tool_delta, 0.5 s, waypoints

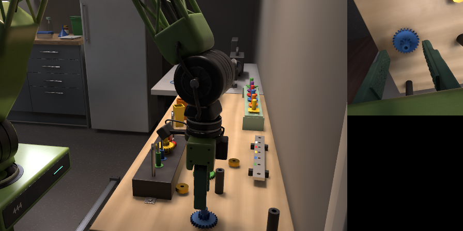R 54 370 562, 0 100 0, 19 0 98, 54. Base. Camera 426, 0 33 94, 100 0 0

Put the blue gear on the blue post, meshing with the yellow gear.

R494500535500500500472 B500500500
